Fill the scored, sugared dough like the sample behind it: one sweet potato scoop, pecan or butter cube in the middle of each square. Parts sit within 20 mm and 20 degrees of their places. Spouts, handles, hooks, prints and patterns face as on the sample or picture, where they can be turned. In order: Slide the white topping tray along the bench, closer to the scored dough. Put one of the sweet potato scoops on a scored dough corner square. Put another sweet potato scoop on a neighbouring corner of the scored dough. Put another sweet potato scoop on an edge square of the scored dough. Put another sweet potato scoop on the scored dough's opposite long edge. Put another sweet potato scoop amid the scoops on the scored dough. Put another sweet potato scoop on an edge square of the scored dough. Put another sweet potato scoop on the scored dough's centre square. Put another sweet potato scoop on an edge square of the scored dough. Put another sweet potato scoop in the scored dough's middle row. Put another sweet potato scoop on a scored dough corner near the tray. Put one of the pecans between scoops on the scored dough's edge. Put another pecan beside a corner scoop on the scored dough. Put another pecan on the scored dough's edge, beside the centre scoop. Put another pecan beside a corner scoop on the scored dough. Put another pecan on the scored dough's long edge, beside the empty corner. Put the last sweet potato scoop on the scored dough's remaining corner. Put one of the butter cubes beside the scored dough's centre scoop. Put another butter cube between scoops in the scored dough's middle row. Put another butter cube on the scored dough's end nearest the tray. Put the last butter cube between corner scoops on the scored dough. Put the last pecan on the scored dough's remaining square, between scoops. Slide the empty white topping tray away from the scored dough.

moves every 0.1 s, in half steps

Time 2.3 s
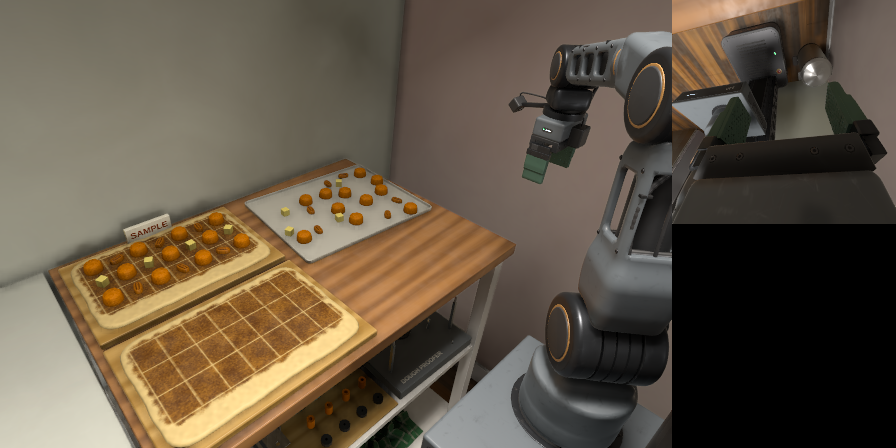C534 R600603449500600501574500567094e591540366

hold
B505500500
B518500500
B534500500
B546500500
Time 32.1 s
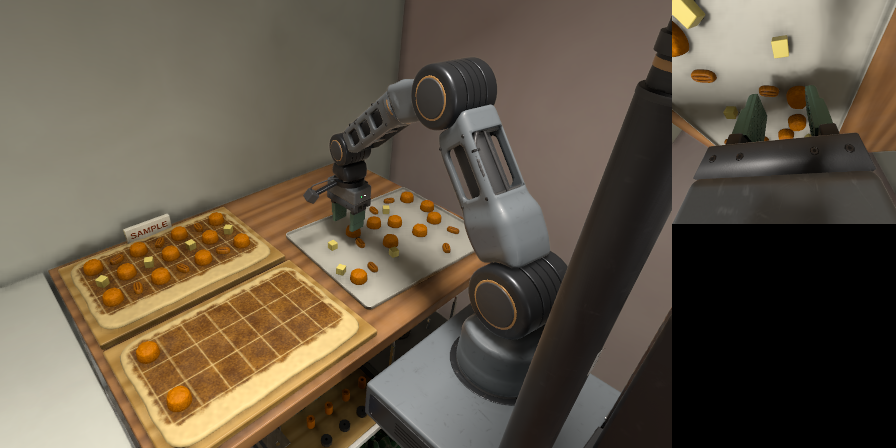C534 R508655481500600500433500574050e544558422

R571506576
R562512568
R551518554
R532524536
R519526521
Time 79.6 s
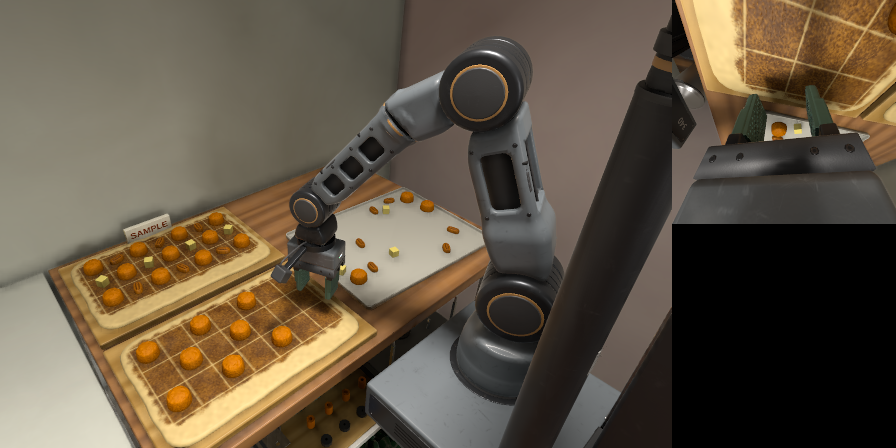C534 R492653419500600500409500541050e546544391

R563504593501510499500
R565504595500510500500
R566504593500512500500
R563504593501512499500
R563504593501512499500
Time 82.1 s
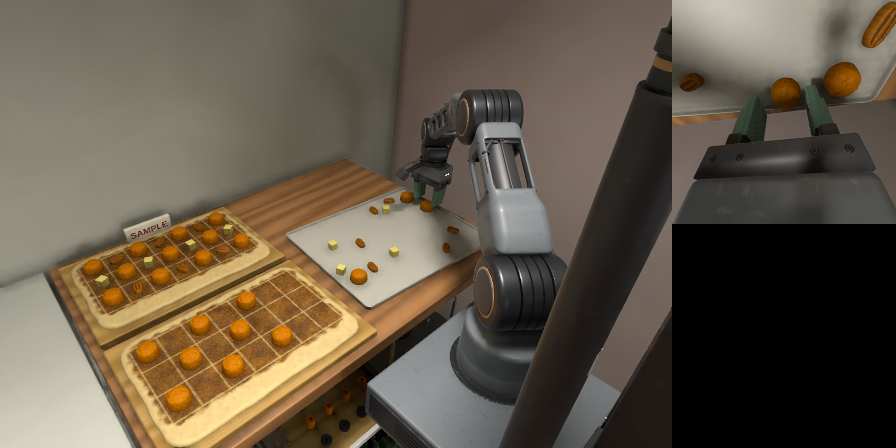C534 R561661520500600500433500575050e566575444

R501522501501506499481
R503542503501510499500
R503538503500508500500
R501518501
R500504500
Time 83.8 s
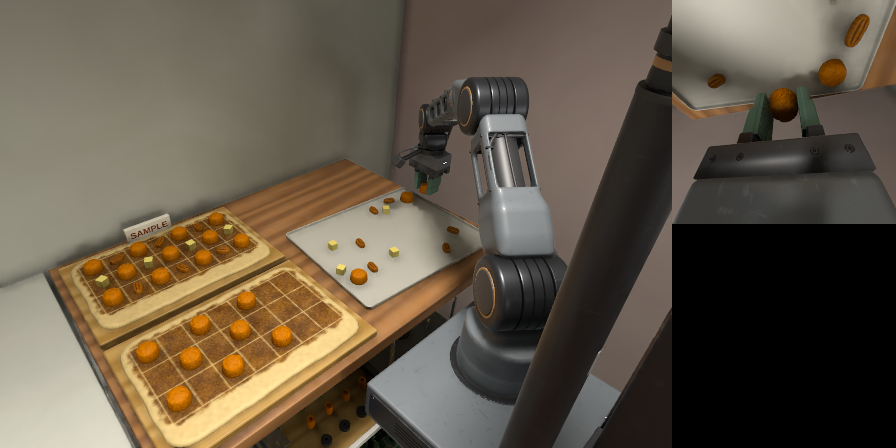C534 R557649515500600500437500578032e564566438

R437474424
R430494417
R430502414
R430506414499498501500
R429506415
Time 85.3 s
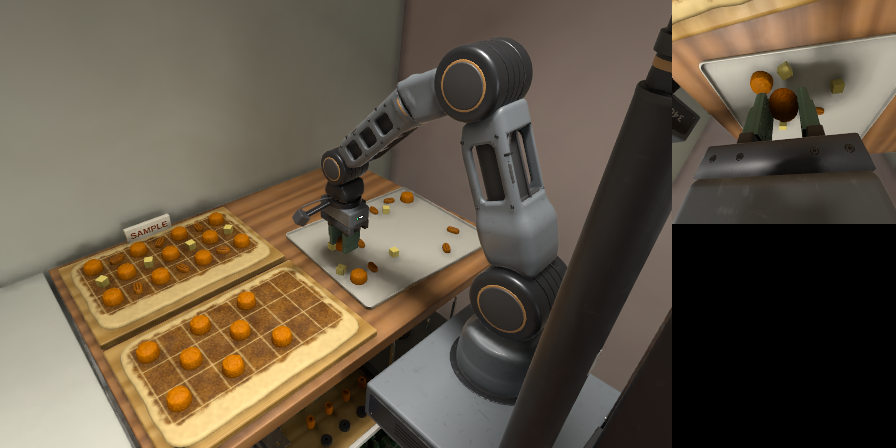C534 R501650447501600501435500576032e547546402

R429506415
R427506417
R427508417
R430510417499498501500
R434516424
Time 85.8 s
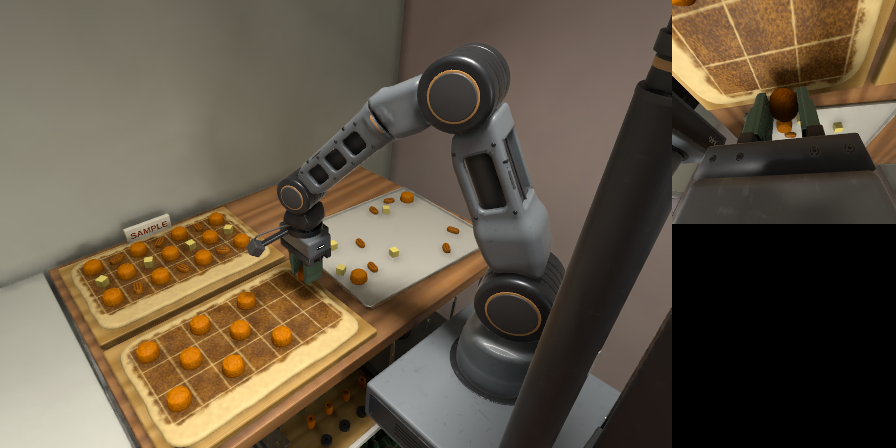C534 R483652425500600501434500575032e539547395

R443524435
R461534457
R478538476
R491534492
R499524499
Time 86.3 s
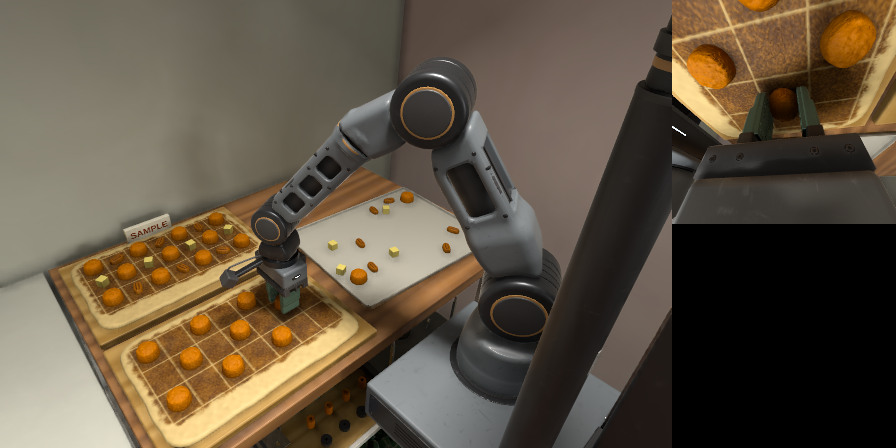C534 R474661414500600500433500575032e530552393

R501514501
R501510501
hold
hold
hold
R500498500500498500518
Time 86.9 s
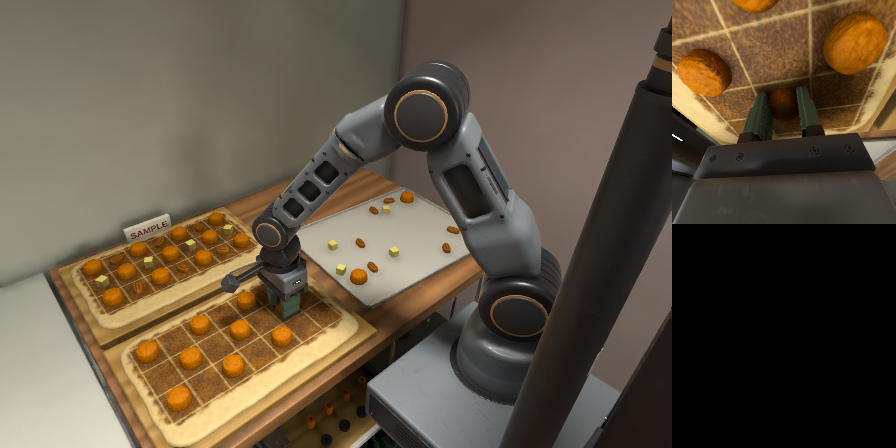C534 R474663414500600500433500575032e529553394

hold
R500498500
R499496501
hold
R500494500
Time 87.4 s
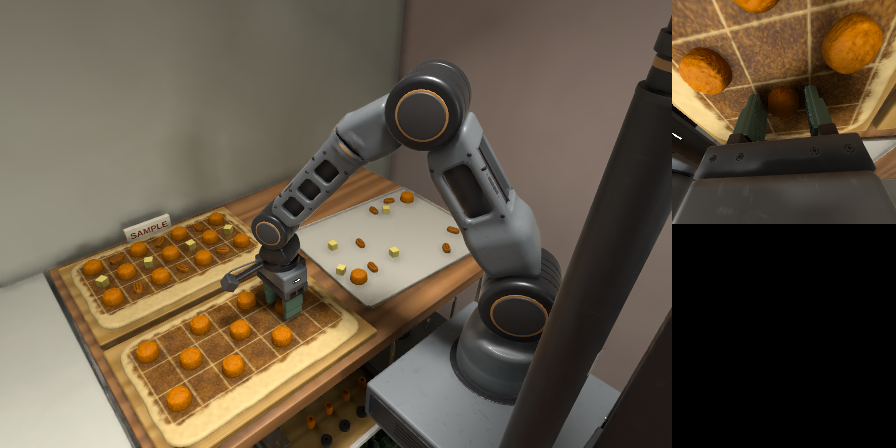C534 R474662414500600500433500574050e529552394

R500480500
R504466504
R519458529
R535460556
R550474578
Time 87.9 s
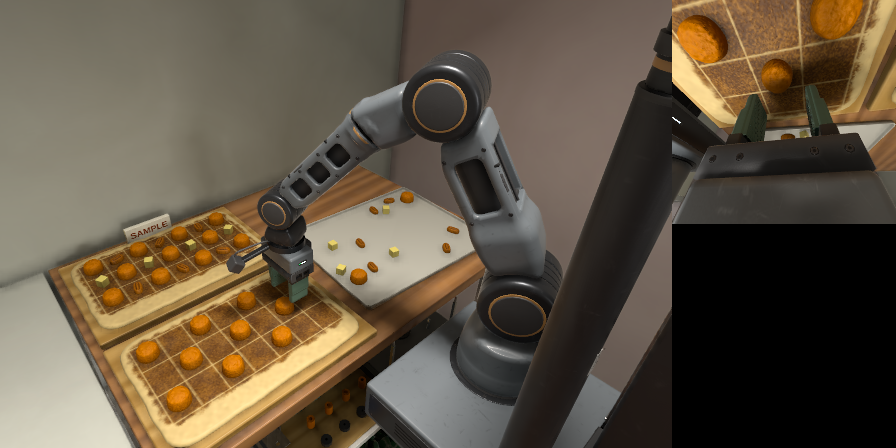C534 R478654420499600500433500574050e536549394

R556490589
R559500595
R559504595
R559504595
R560504596
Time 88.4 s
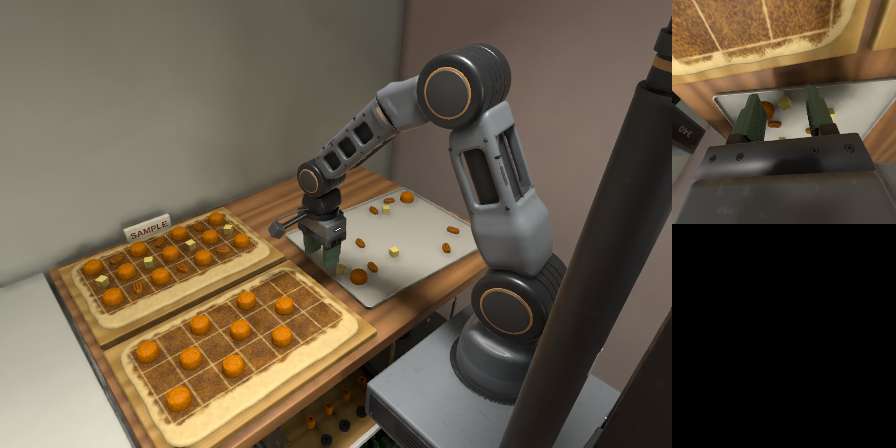C534 R493653445499600500433500574050e542549403

R562504595
R560504596
R560504596
R560504596
R559504595
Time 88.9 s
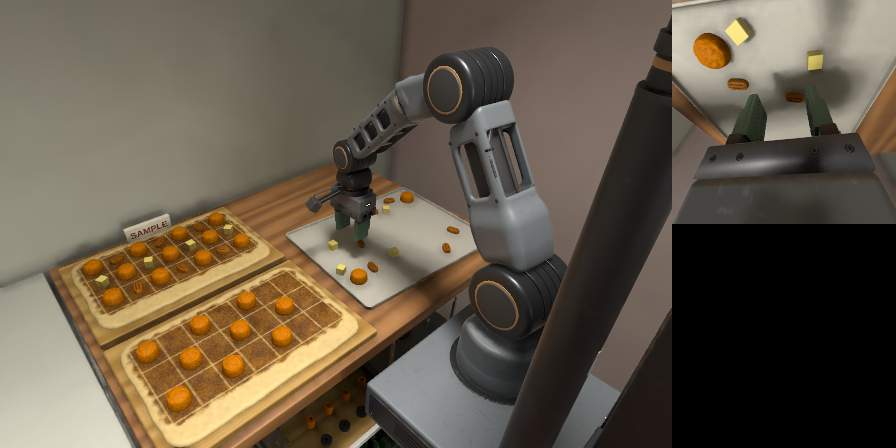C534 R509654470499600500433500574050e546552415

R559504595
R560504596
R560504596
R559504595
R559504595
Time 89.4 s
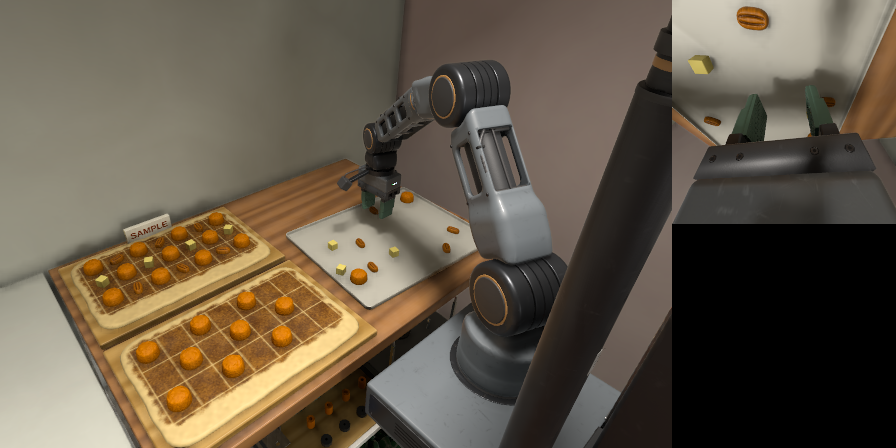C534 R526654496499600500433500574050e551560429

R560504596
R559504598
R558506596
R556508592
R552514582500502500500
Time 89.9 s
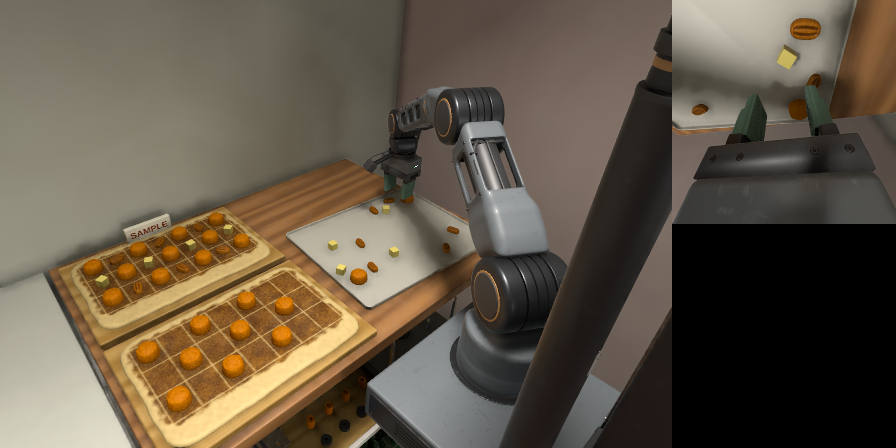C534 R542656521500600500433500574050e557576444

R544520570
R528526546501500499500
R515526525
R504516510
hold
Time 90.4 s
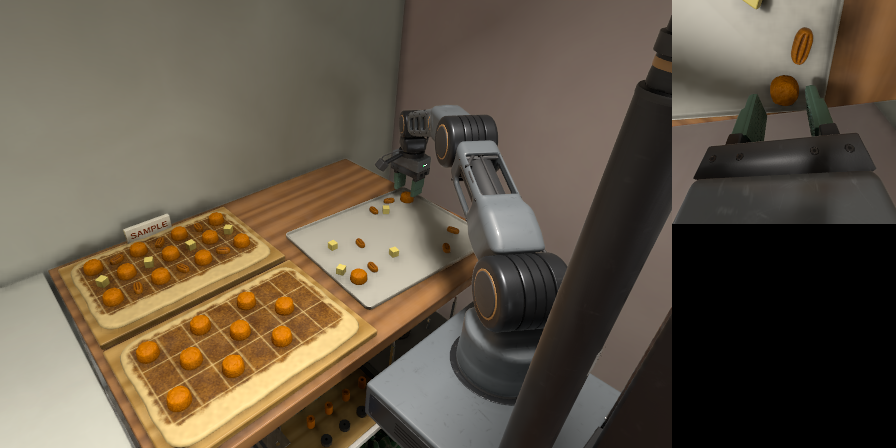C534 R549661532500600500433500574050e560589451

hold
R500500500
R500504500500500500481
R500524500
R499542499
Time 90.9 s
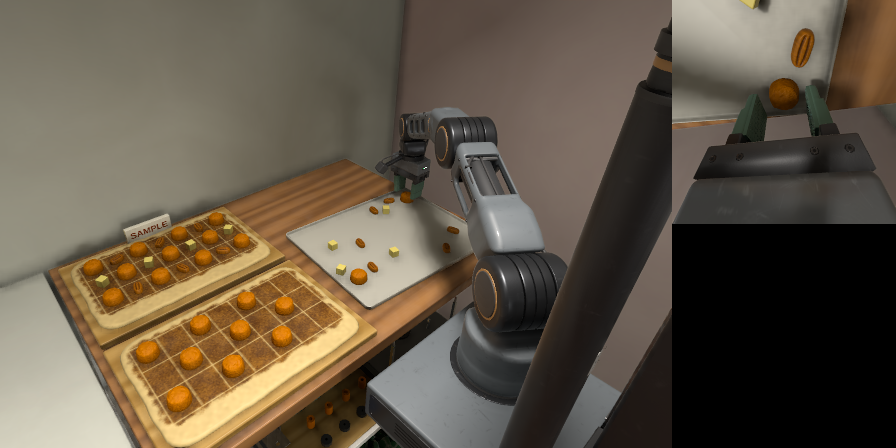C534 R549664532500600500433500574050e560590452

R500536500
R500516500
R500504500
hold
hold
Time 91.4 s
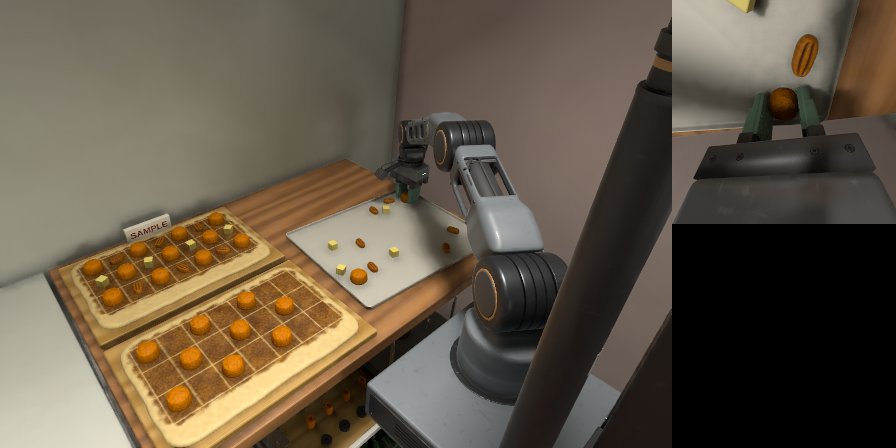C534 R549668532500600500433500574032e560592452

hold
R500504500
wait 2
R500490500
R498472496
R488454483
R472450465
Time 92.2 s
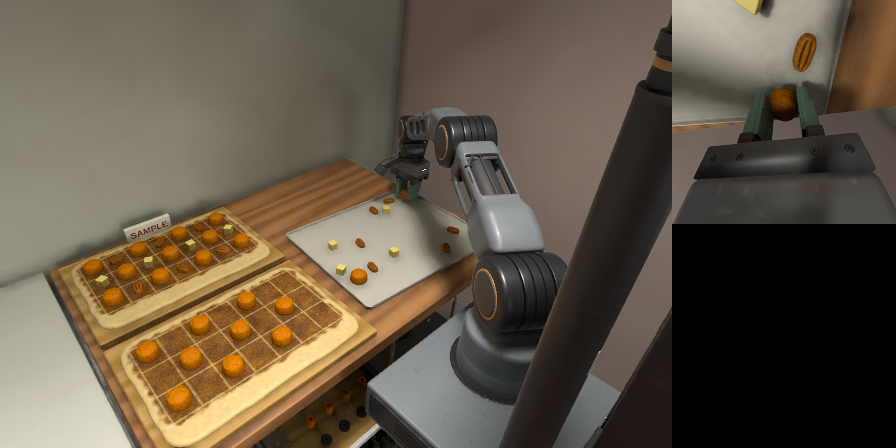C534 R548663531500600500433500574032e560588451

R455458443
R442474425
R433486414
R431492413
R433494411
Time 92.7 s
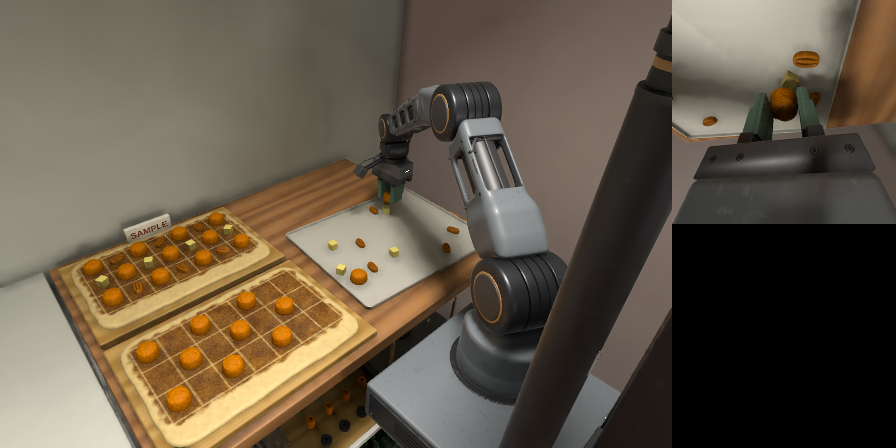C534 R532656511500600501433500574032e553569438

R433496411
R431496413
R433496414
R433496414
R431496413
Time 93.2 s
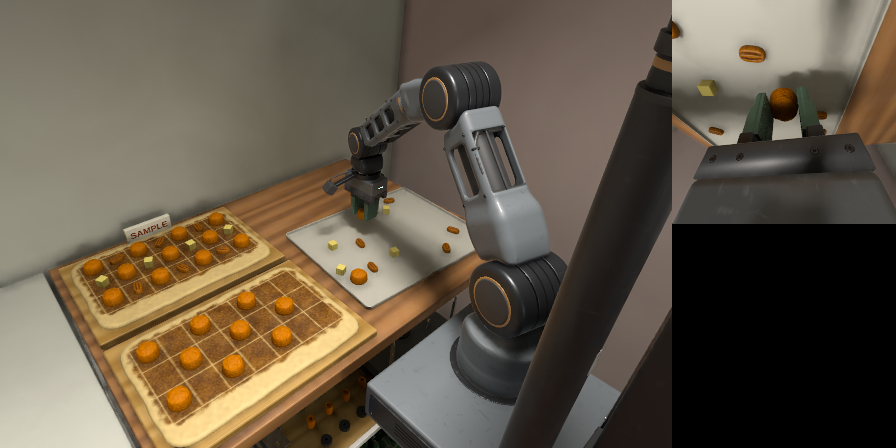C534 R516655490500600501433500574032e546559425

R431496413
R431496413
R433496414
R433496414
R433498414
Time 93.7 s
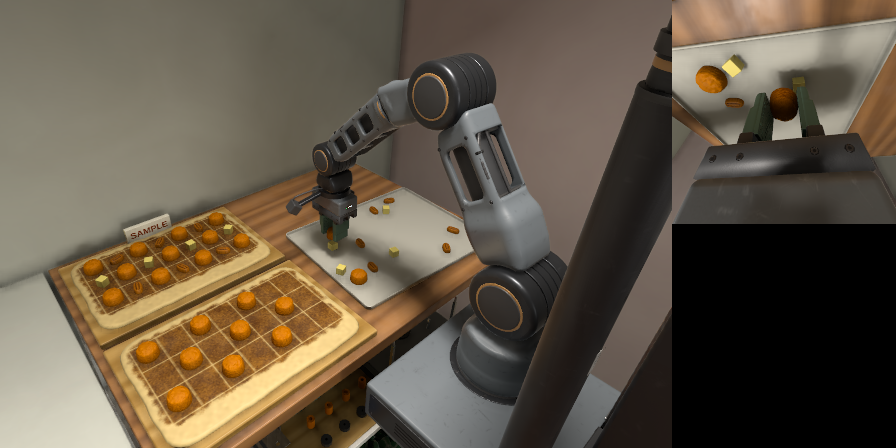C534 R496654464500600501433500574032e540554413

R431496413
R431498413
R434500412
R439506419
R446514432
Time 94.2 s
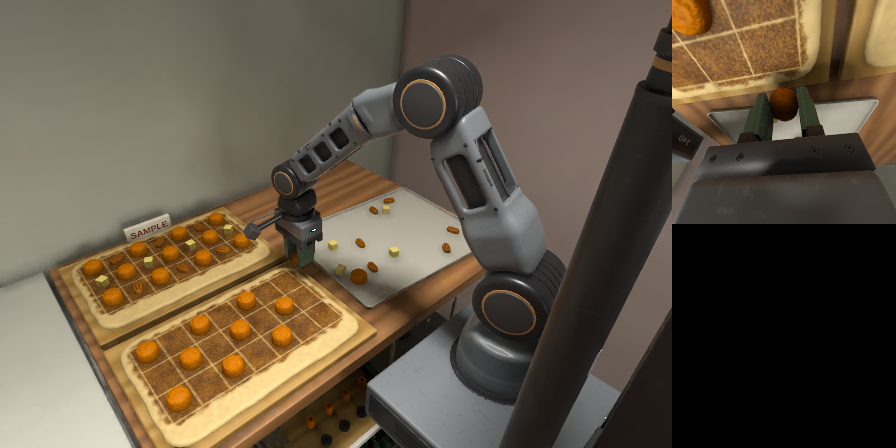C534 R480654443500600500433500574032e533553404

R464528454
R480536475
R493532490
R499524499
R501516501
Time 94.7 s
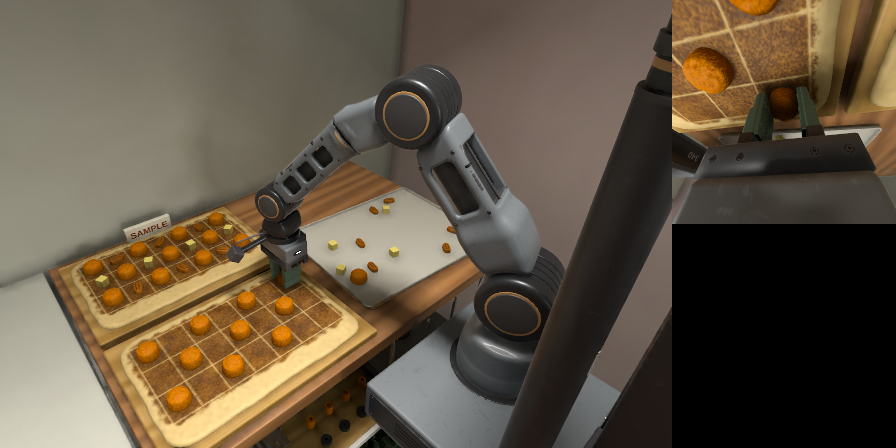C534 R473662434500600500433500574032e528556403

R501510501
R500504500
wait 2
R500500500500500500514
hold
R500498500
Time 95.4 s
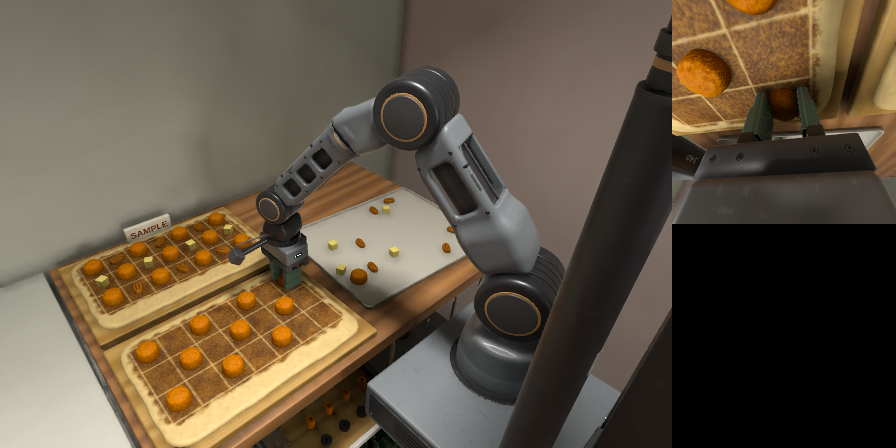C534 R473663434500600500433500574037e527557403

hold
R500496500
R500494500
R500482500
R502470504
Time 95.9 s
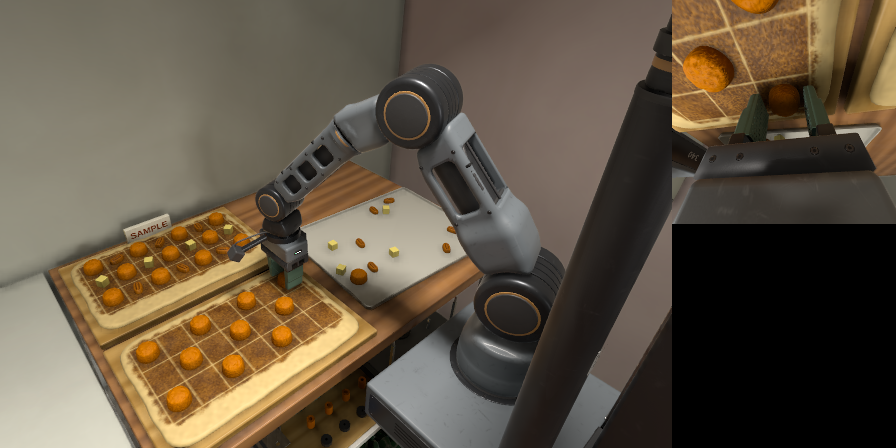C534 R473660434500600500433500574046e528556403

R517460519500502500500
R536458537500504500500
R555472555500506500500
R564490566500508500500
R570500572500510500500
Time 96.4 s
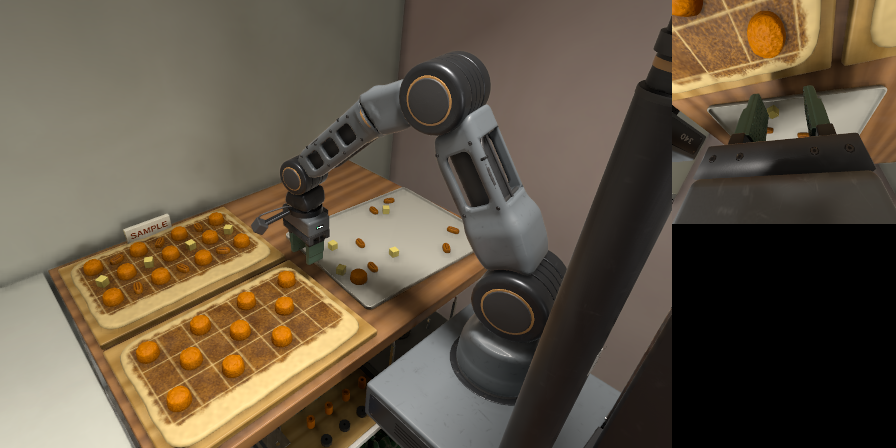C534 R485653447500600500437500578046e536552405

R571504573501508499500
R571506573501508499500
R571508573500508500500
R570508572500508500500
R567510569501508499500
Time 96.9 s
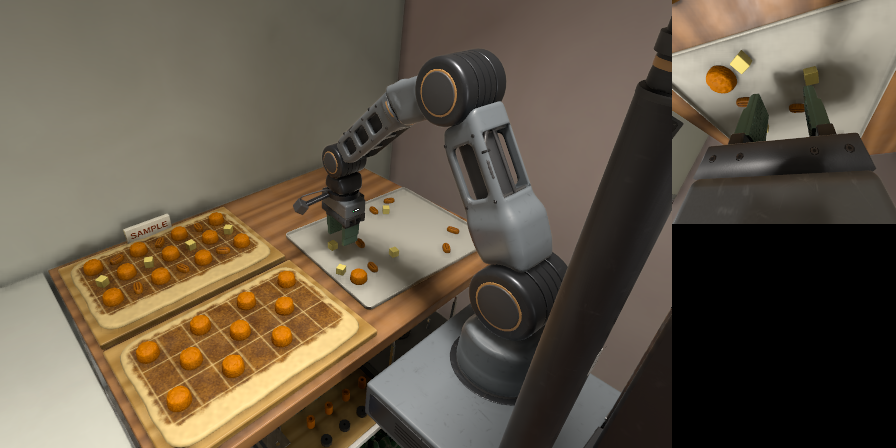C534 R502655465499600500443500582046e543552413

R559516559501508499500
R548520548500506500500
R530524532500504500500
R516524518
R507516507
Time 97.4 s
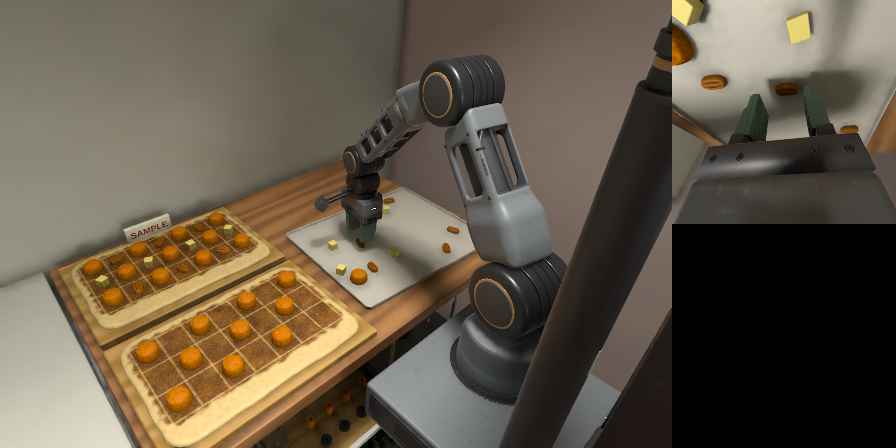C534 R513661476500600500447500585046e546556420

R501506501
hold
hold
R500512503500496500500
R503524506500490500500
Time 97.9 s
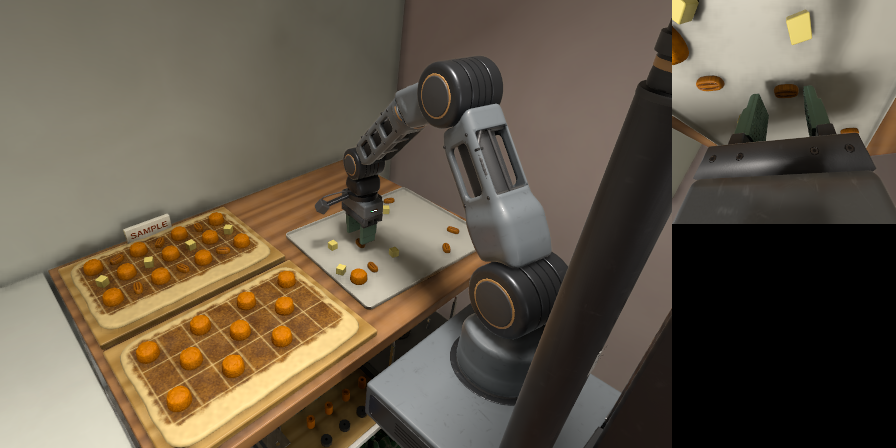C534 R514663476500600500445500583046e545557421

R503532506
R500530503500496500500
R500522500
R500512500
R501506499
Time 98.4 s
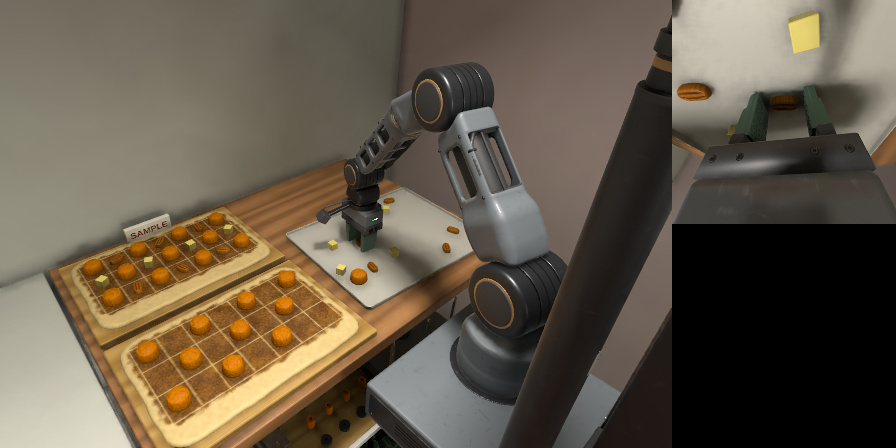C534 R514669477500600500442500582046e544560425

hold
hold
hold
R500500500500500500483
hold
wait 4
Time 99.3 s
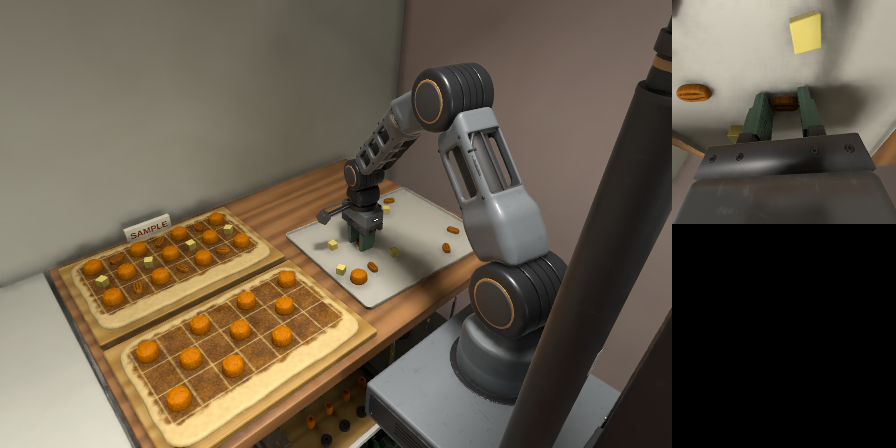C534 R514669477500600500442500582031e544560425

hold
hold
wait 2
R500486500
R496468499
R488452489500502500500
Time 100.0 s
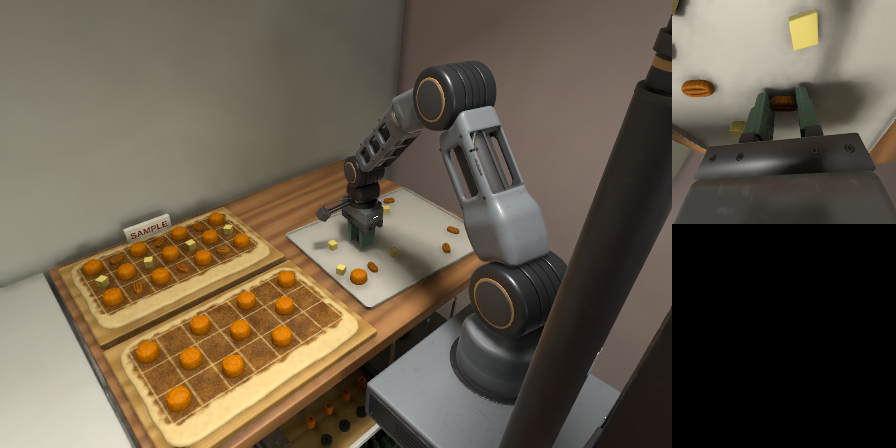C534 R514666477500600500442500582030e545558423

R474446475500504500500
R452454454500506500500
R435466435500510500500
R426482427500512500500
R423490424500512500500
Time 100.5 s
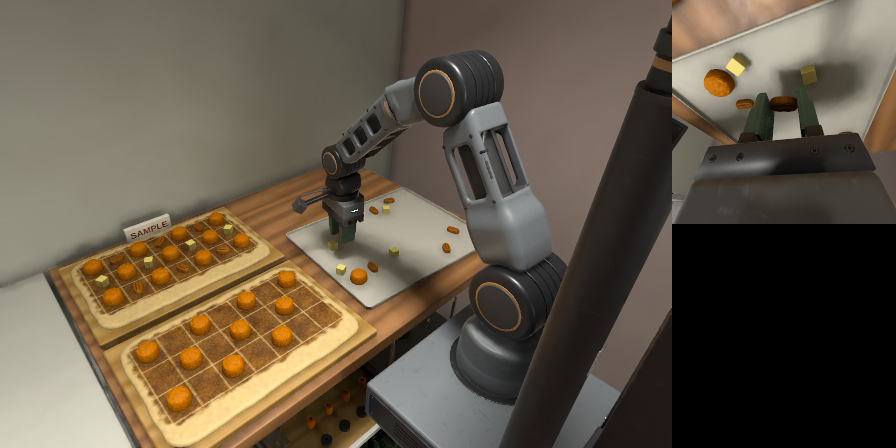C534 R500655464500600501448499586031e542553413

R422496423499510499500
R422496423500510500500
R420496424500512500500
R420496424499512501500
R420496424499512501500
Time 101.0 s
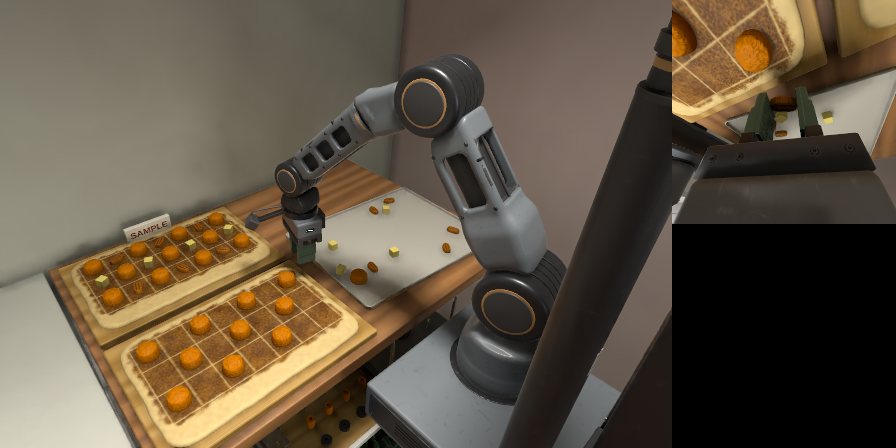C534 R479654443500600500458500591030e534553404

R423496424500510500500
R422496423500510500500
R420496424499512501500
R420498424499512501500
R422502426500510500500
